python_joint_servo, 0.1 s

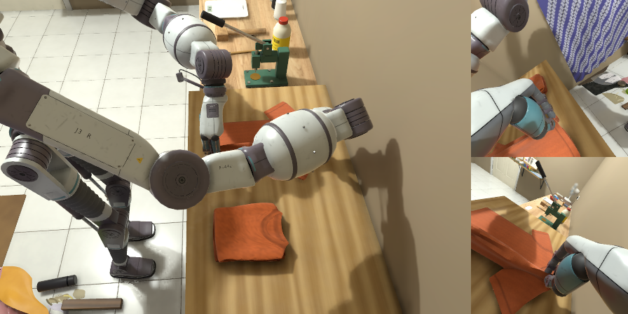R joints 61 18 -51 55 83 -75 -70, 782 -56 87, 0 0 -100, 0 100 0, 0, tips 21 52 151, 29 71 154, 5 68 152. L joints 43 33 -62 112 64 -65 -28, 458 -57 87, 0 0 -100, 0 100 0, 0, tips 22 -51 151, 31 -69 154, 6 -67 153. Torso joints 568. Base. Camera 485 -731 922, 4 60 -80, 100 -7 0
right.servo_j([1.071, 0.318, -0.895, 0.960, 1.444, -1.301, -1.216])
right.gripper.move(0.000)
right.move_thumb(0.021, 0.052, 0.151)
right.move_index(0.029, 0.071, 0.154)
right.move_middle(0.005, 0.068, 0.152)
left.servo_j([0.756, 0.578, -1.083, 1.962, 1.122, -1.140, -0.486])
left.gripper.move(0.000)
left.move_thumb(0.022, -0.051, 0.151)
left.move_index(0.031, -0.069, 0.154)
left.move_middle(0.006, -0.067, 0.153)
torso.move(0.568)
base.move(0.000, 0.000, 0.000)

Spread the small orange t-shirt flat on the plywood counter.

right.servo_j([1.078, 0.312, -0.896, 0.971, 1.439, -1.307, -1.195])
right.move_thumb(0.025, 0.075, 0.141)
right.move_index(0.029, 0.053, 0.147)
right.move_middle(0.006, 0.062, 0.150)
left.servo_j([0.761, 0.599, -1.072, 1.984, 1.140, -1.150, -0.484])
left.move_thumb(0.025, -0.075, 0.141)
left.move_index(0.029, -0.051, 0.146)
left.move_middle(0.006, -0.062, 0.150)
